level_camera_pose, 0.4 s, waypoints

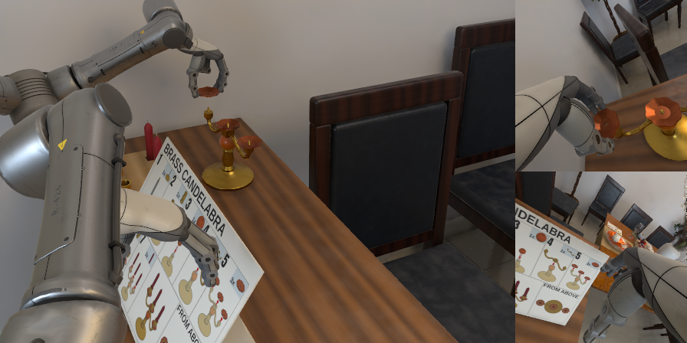R -116 517 573, 1 100 0, 97 -1 25, 104, tips 9 -10 133, 25 112 135, 7 113 135, -11 113 131. L -110 601 1344, 1 100 -1, -76 0 -65, 52, tips 13 -16 134, 26 -84 135, 7 -84 135, -11 -46 63. Base. Camera 806, 1 53 85, 100 -2 0
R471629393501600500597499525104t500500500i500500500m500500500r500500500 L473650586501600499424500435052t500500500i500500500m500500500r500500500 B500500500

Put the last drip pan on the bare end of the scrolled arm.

L472656586500600499424500435036t499495500i500502500m500503500
